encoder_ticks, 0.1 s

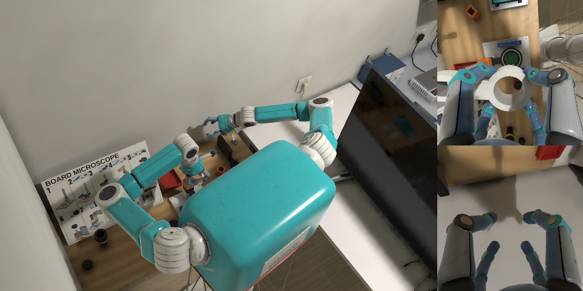R joints 38 62 -63 98 43 -27 23, 534 -285 962, 62 35 -70, 54 46 71, 52, tips 0 -33 123, 33 0 123, 0 33 123, -32 0 123. L joints 64 18 -64 106 69 -90 122, 329 -38 1056, -4 -22 -97, -87 -46 14, 52, tips 0 33 122, 34 0 123, 0 -32 123, -32 0 122. Torso joints 613. Base. Camera -352 557 2414, 43 -44 -79, -64 -77 8
2477,2753,1335,3166,2538,1739,2313,52,0,-33,123,33,0,123,0,33,123,-32,0,123,2775,2250,1318,3251,2833,1030,3434,52,0,33,122,34,0,123,0,-32,123,-32,0,122,613,0,0,2048

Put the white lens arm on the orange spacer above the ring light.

2477,2753,1335,3166,2538,1739,2313,52,0,-32,123,33,0,123,0,32,123,-32,0,123,2760,2229,1297,3241,2793,1057,3518,37,0,8,112,-3,-2,104,1,2,106,1,-2,106,613,0,0,2048
